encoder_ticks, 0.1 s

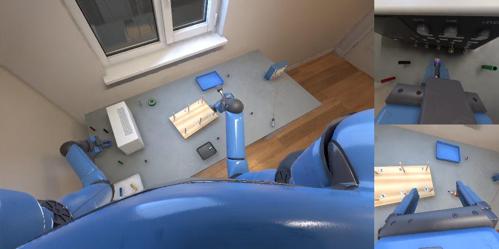R joints 10 -1 113 5 -69 139, 567 -283 250, 69 -5 -72, 35 -85 39, 94. L joints 40 14 68 33 -80 -123, 498 412 75, 39 -37 -84, -91 -28 -30, 13. Torso joints 805. Base. Camera 94 -11 931, 46 -8 -88, -18 -98 0
2161,2034,3339,2100,1267,3635,94,2504,2208,2819,2422,1139,651,13,805,0,0,2048

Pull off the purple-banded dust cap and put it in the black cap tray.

2161,2034,3339,2100,1267,3634,94,2500,2190,2866,2408,1125,674,0,805,0,0,2048
